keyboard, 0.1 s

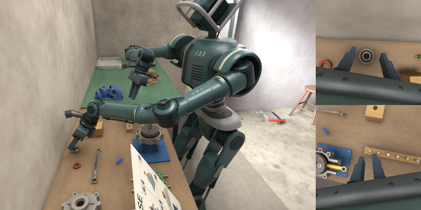R -122 409 923, -33 92 -22, -55 0 84, 18. L -361 551 729, -58 81 1, 1 0 100, 56. Base. Camera 598, 1 44 90, 100 -2 0

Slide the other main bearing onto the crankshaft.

R> a9 f4 w20 e2
